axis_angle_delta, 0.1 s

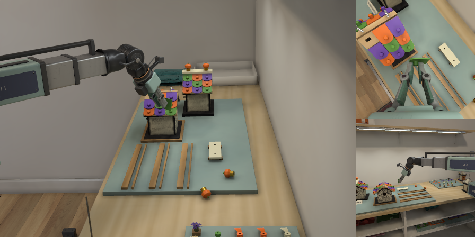R 561 -534 193, 43 -34 -84, -56 -83 5, 11. Base. Camera -976 -720 730, 93 8 -36, 6 -100 -5

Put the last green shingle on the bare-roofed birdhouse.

position: 1.4 0.8 1.5; rotation: -0.61 0.32 0.72 20.8; gripper: 0.0
